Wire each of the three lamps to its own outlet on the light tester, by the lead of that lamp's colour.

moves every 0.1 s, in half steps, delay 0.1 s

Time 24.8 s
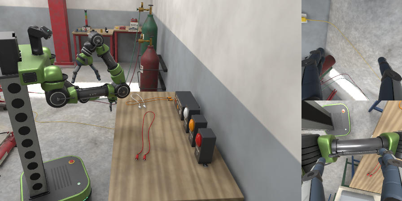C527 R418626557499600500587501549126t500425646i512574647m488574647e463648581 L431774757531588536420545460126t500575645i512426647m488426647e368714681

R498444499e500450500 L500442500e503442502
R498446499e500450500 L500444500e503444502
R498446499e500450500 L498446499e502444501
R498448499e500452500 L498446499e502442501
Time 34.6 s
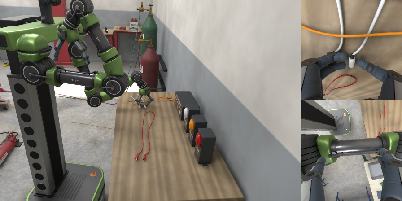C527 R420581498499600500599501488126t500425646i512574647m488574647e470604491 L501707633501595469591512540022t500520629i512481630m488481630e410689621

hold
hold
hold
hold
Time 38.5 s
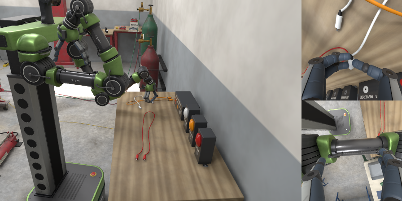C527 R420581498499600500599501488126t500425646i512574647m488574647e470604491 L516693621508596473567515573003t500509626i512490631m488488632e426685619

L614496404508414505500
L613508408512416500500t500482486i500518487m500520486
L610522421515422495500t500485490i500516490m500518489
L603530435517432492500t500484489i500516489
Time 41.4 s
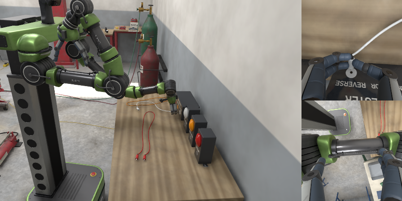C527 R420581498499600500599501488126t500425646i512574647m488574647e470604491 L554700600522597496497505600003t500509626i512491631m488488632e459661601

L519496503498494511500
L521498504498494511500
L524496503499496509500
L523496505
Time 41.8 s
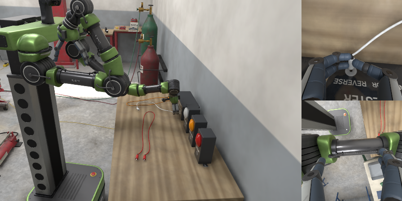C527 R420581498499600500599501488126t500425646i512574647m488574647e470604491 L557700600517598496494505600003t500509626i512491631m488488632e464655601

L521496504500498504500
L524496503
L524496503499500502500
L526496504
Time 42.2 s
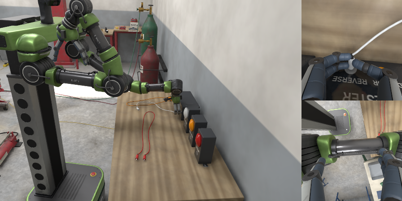C527 R419581498500600500599500488126t500425646i512574647m488574647e470604491 L560699600514599496493505600003t500509626i512491631m488488632e468648601

hold
hold
hold
hold
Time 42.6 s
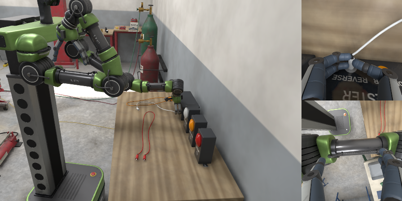C527 R419581498500600500599500488126t500425646i512574647m488574647e470604491 L560699600512599495493506600003t500509626i512491631m488488632e470645601

L517496504i500518488m500521486
L515496502t500487491i500512492m500515490
L511496502500500500500t500500499i500500497m500503496
L503496502t500510503i500491500m500494499
L493490500t500512504i500489501m500492500
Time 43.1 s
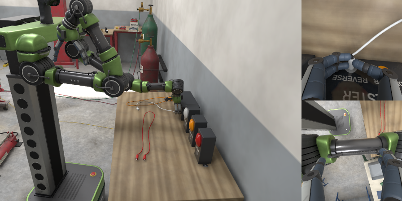C527 R420581498500600500599501488126t500425646i512574647m488574647e470604491 L560699600512599495493505600004t500510626i512490630m488488631e470646601

L479482499t500512504i500489501m500491500
L456468498497504501500t500505502i500494501m500495500
L433456500496510500500t500501500i500499500m500499500
L410446511490526501500
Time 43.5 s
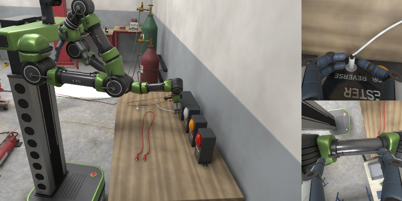C527 R421581498499600500599501488126t500425646i512574647m488574647e471604491 L558697600512599495494506600025t500522630i512479631m488479630e468650601

L391448523485544502500
L371458539481562500500t500499500
L356470548478576498500
L342484558480582494500
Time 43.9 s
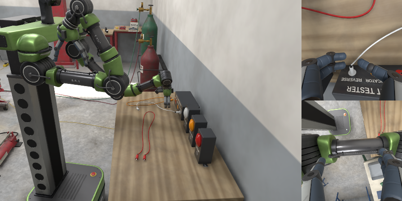C527 R420581498499600500599501488126t500425646i512574647m488574647e470604491 L540689603510598484518514597024t500521630i512480631m488480631e456665605

L337496562484582492500
L334508563489580488500
L337518562491578485500
L344530559492574483500
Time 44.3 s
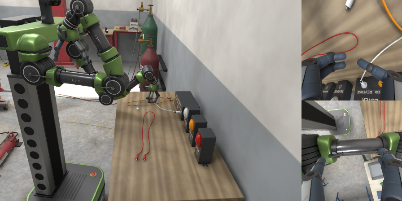C527 R420581498499600500599501488126t500425646i512574647m488574647e470604491 L515689612505596472558520579023t500521630i512480631m488480631e435680614

L357538553494568484500
L386540541494554487500
L417536530496540491500
L451524516497524493500
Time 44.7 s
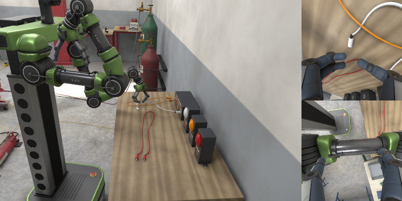C527 R420581498499600500599501488126t500425646i512574647m488574647e470604491 L493694620502594467584516552023t500520630i512480631m488480631e411689618

hold
hold
hold
hold
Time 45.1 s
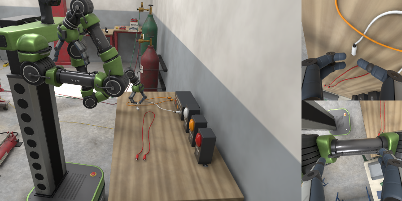C527 R420581498499600500599501488126t500425646i512574647m488574647e470604491 L489697622502594466588515545023t500520630i512480631m488480631e403691618

L497514501501500498500
L496530500503500495500
L496546500504500493500
L496554500504498493500
L497548501
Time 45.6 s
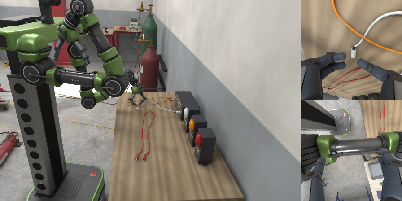C527 R420581498499600500599501488126t500425646i512574647m488574647e470604491 L489700622503594467588513546023t500520630i512480631m488480631e400691617

L498536499
L498520499501500498500
hold
hold
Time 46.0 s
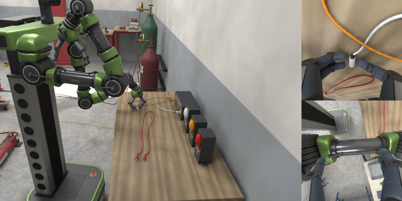C527 R420581498499600500599501488126t500425646i512574647m488574647e470604491 L489707622505595468588511546023t500520630i512480631m488480631e395692616

hold
Lt500496500i500504500m500504500
Lt500495500i500505500m500505500
Lt500495500i500505500m500505500
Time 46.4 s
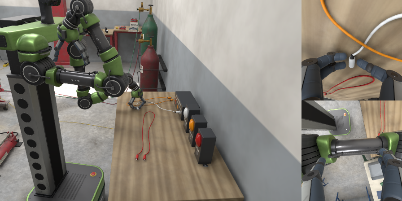C527 R420581498499600500599501488126t500425646i512574647m488574647e470604491 L489707622505595469588510546019t500518629i512482631m488482631e395692616

Lt500495500i500505500m500505500
Lt500495500i500505500m500505500
Lt500495500i500505500m500505500
Lt500501500i500502500m500501500
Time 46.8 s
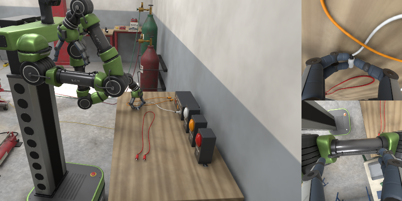C527 R420581498499600500599501488126t500425646i512574647m488574647e470604491 L489707622505595469588510546008t500512629i512487631m488487631e395692616

Lt500492494i500506496m500507495
Lt500483487i500513492m500514491
Lt500478481i500518488m500519487
Lt500480484
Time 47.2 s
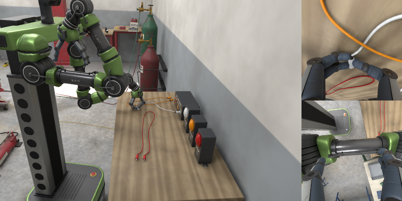C527 R420581498499600500599501488126t500425646i512574647m488574647e470604491 L489707622505595469588510546004t500509626i512488630m488488631e395692616

hold
hold
L499492502
L500482500
L507464493498496499500
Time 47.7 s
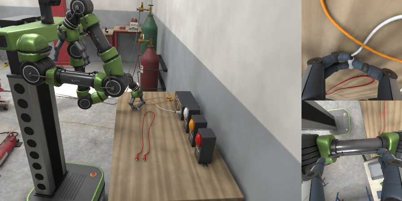C527 R420581498499600500599501488126t500425646i512574647m488574647e470604491 L489707622505595469588510546004t500509626i512488631m488487631e395692616

L517446480497490501500
L537432457492480502500
L558426435488470504500
L579432410483462504500
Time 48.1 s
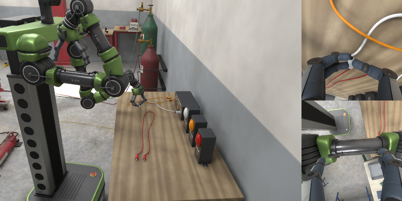C527 R420581498499600500599501488126t500425646i512574647m488574647e470604491 L493699618507594467585512552004t500509626i512488631m488487631e400691617

L591444394482458505500
L597460386481456507500
L600472381482454510500
L601484379482454510500
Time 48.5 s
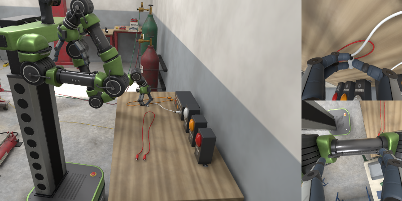C527 R420581498499600500599501488126t500425646i512574647m488574647e470604491 L507691602512591460570520568004t500509626i512488631m488487631e416688615

L604490379484452511500
L605498380485450512500
L607504381485448512500
L608512384487444513500
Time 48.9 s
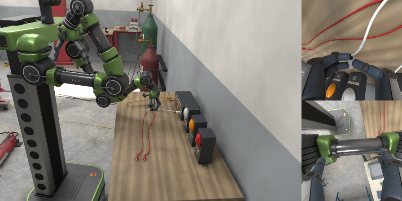C527 R420581498499600500599501488126t500425646i512574647m488574647e470604491 L524690582517588456549531582004t500509626i512488631m488487631e432682607

L609520389487442513500
L610530402487440513500
L608538420488442511500
L601540446490454508500
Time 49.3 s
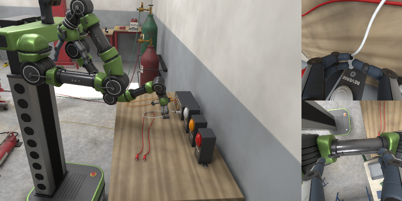C527 R420581498499600500599501488126t500425646i512574647m488574647e470604491 L543693565524587456518540590004t500509626i512488631m488487631e447671598

L589536469493466503500
L567526488
L545516500
L526506504
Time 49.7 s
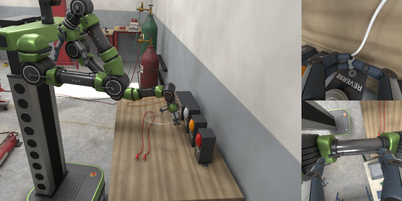C527 R420581498499600500599501488126t500425646i512574647m488574647e470604491 L557699559530586458501543590004t500509626i512488631m488487631e458659593

L511502505
hold
hold
hold
hold
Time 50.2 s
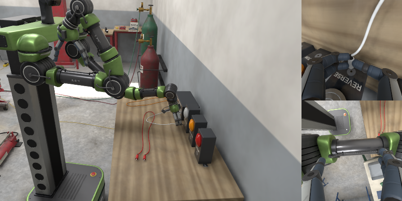C527 R420581498499600500599501488126t500425646i512574647m488574647e470604491 L559700559530586458501543590004t500509626i512488631m488487631e460657593

L503498502
L508498503499500502500
L515498502
L519496503
L521496504501500503500
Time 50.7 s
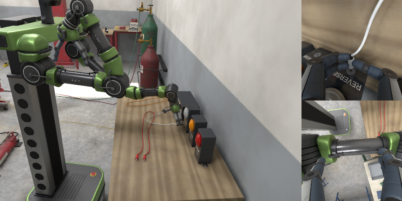C527 R420581498499600500599501488126t500425646i512574647m488574647e470604491 L561700560530586458500544590004t500509626i512488631m488487631e461655593

L521496504500500504500
L521496504
L522496502498498503500
L522496502499498502500
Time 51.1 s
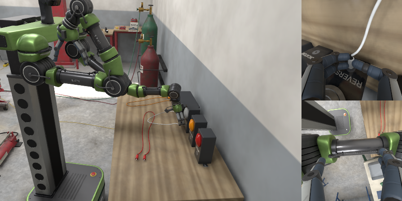C527 R420581498500600500599500488126t500425646i512574647m488574647e470604491 L563700560528587458499544590004t500509626i512488631m488487631e465650592

L523496505
L517496504
L514496504500500500500
hold
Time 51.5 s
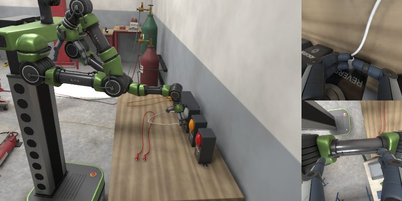C527 R419581498500600500599500488126t500425646i512574647m488574647e470604491 L565700560527587458499544590004t500509625i512488631m488487631e467647592

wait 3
L512496503t500484488i500516489m500518488
Lt500494496i500507495m500508494
L508496503t500507502i500496499m500497498
L503496502t500512504i500492500m500493500
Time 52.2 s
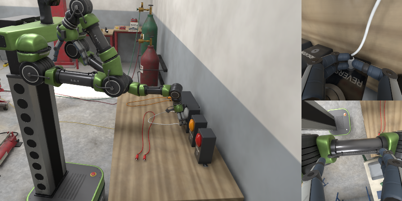C527 R419581498500600500599500488126t500425646i512574647m488574647e470604491 L565700560527587458499544590004t500509625i512488630m488487631e467646592

L494492501t500513505i500492501m500492501
L481486500i500494501m500493501
L463472498500502504500t500502501i500498501m500495501
L447460497501508503500
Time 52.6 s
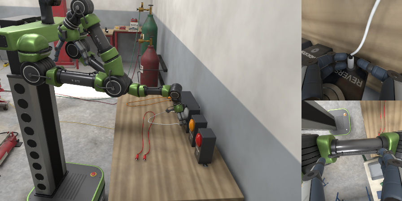C527 R420581498499600500599501488126t500425646i512574647m488574647e471604491 L565699560528586458499544590024t500521630i512480631m488480631e466649592

L429454495503524499500i500501500m500501500
L417450497505540496500
L405458496509560494500
L398468496511574490500
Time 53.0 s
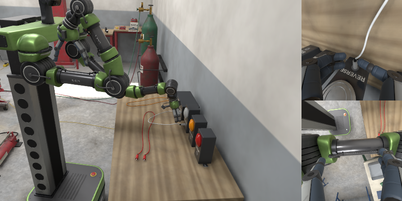C527 R420581498499600500599501488126t500425646i512574647m488574647e470604491 L555693559524587457508543590024t500521630i512480631m488479631e460657593

L392480498513582487500m500501500
L391492499512586484500
L390502498514588483500
L390508498515588481500
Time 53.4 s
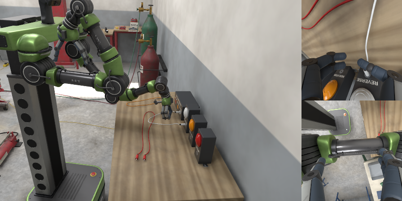C527 R420581498499600500599501488126t500425646i512574647m488574647e470604491 L539689559511589455547535581023t500521630i512480631m488480631e449668595

L390512498515588481500
L391516499515588481500
L394518499515584481500
L400518498515580481500
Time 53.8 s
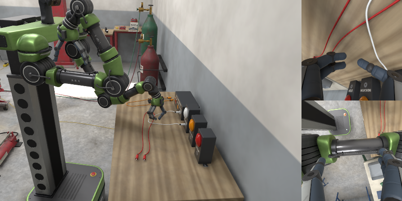C527 R420581498499600500599501488126t500425646i512574647m488574647e470604491 L521691558499592460583523551023t500521630i512480631m488480631e436678598

L416516498511564483500
L438512501508548488500
L462508500504528493500
hold
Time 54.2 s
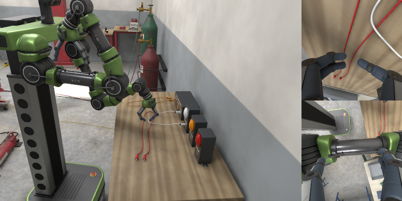C527 R420581498499600500599501488126t500425646i512574647m488574647e470604491 L507694558494594468598512517023t500521630i512480631m488480631e425684601

hold
L497498501500502500500
hold
hold
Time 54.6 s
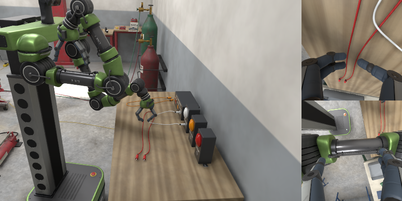C527 R420581498499600500599501488126t500425646i512574647m488574647e470604491 L505694558494595469599510511023t500521630i512480631m488480631e423685601

B501496497
B504486490
L498500499 B509472480
B513459470
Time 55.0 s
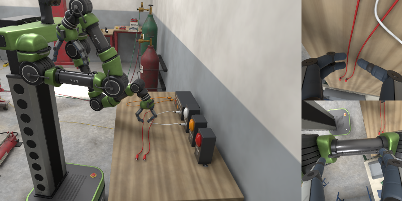C527 R419581495500600499599500486126t500425646i512574647m488574647e470604488 L505694553493595468599510509023t500521630i512480631m488480631e424685598

B516449463
B517444460
B517445461
B515452465
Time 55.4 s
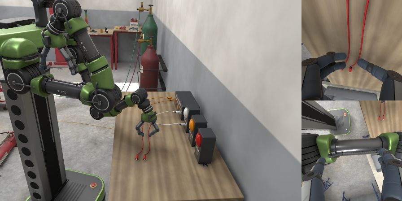C527 R416582464499600501597501476126t500425646i512574647m488574647e465604456 L507694513489595470599510498023t500521630i512480631m488480631e431685571

B512462472
B507475481
L499498509
hold
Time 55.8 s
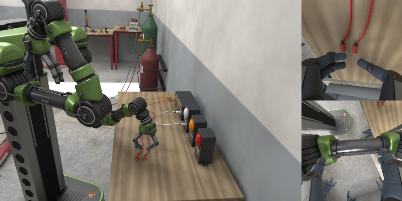C527 R410582445500600501595501469126t500425646i512574647m488574647e459604431 L505694487488595472599510491023t500521630i512480631m488480631e434685548

hold
hold
hold
hold
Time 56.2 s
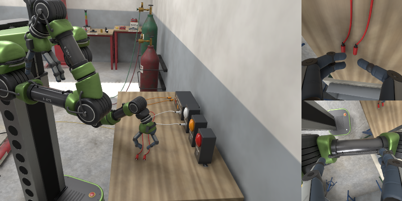C527 R411581448499600500595500469126t500425646i512574647m488574647e459604431 L506694490487595471599510491023t500521630i512480631m488480631e434685548

hold
hold
hold
hold
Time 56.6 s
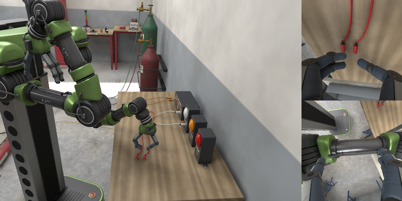C527 R410581447499600500595501469126t500425646i512574647m488574647e458604430 L505694489488595471599510491023t500521630i512480631m488480631e434685548

hold
hold
L500510500
L503524499
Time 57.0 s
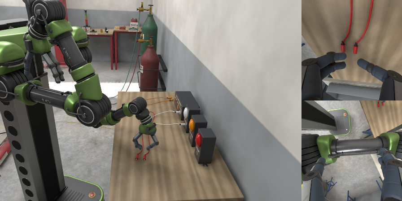C527 R411581447499600500595501469126t500425646i512574647m488574647e459604430 L506694489488595471599510491023t500521630i512480631m488480631e434685548

L503542499
L506554499
L504556498
L503548499
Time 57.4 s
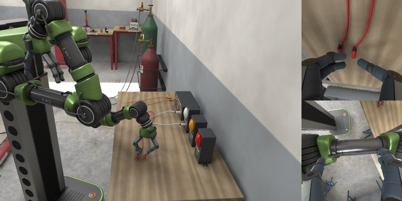C527 R411581447499600500595501469126t500425646i512574647m488574647e459604430 L506701488487595471599510491023t500521630i512480631m488480631e432686549

L500536500
L500526500
hold
hold
